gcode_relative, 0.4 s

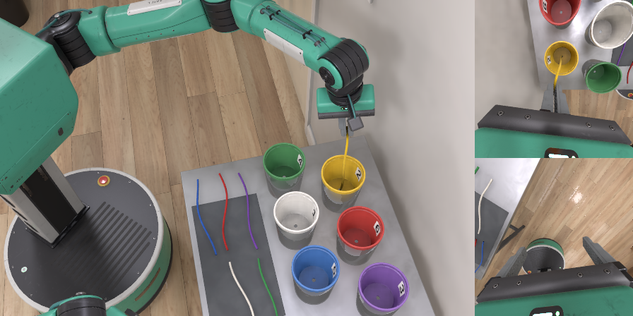R 644 -257 994, 0 0 -100, 0 -100 0, 110. L 769 372 1042, 11 7 -99, -86 -50 -13, 4. Camera 1005 -273 1996, -35 41 -84, 83 56 -7

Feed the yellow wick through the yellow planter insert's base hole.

T2 G91 G1 X2.3 Y-2.0 Z-6.3 A0.0 B0.0 C0.0 S0.0
